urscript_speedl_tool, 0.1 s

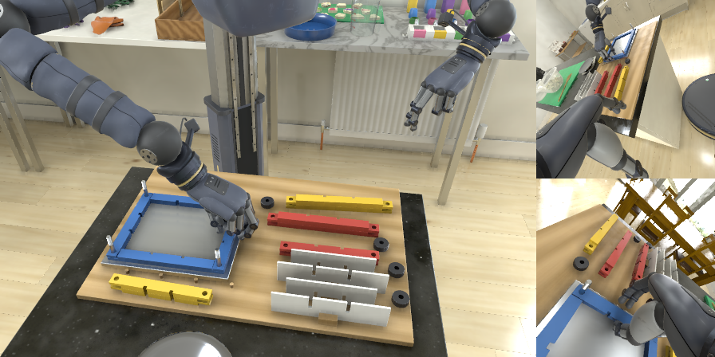R -79 590 589, 0 100 0, 98 0 -19, 28, tips 15 24 125, 24 68 125, 6 68 125, -10 40 64, -21 38 59. L 348 489 829, 0 100 0, 86 0 52, 96, tips 15 12 123, 24 -105 124, 6 -106 125, -10 -40 67, -21 -39 60. Base. Camera 635, -1 62 78, 100 2 0

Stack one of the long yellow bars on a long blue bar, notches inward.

speedl(in_tool([0.069, 0.077, -0.041, 0.00, 0.00, 0.64]), a=5) # right
rq_move(181) # right
set_thumb([0.000, 0.000, 0.000]) # right
set_index([0.000, 0.000, 0.000]) # right
set_middle([0.000, 0.000, 0.000]) # right
set_ring([0.000, 0.000, 0.013]) # right
set_little([0.000, 0.000, 0.000]) # right
speedl(in_tool([0.000, 0.000, 0.000, 0.00, 0.00, 0.00]), a=5) # left
rq_move(0) # left
set_thumb([0.000, 0.000, 0.000]) # left
set_index([0.000, 0.000, 0.000]) # left
set_middle([0.000, 0.000, 0.000]) # left
set_ring([0.000, 0.000, 0.000]) # left
set_little([0.000, 0.000, 0.000]) # left
set_base([0.000, 0.000, 0.00])
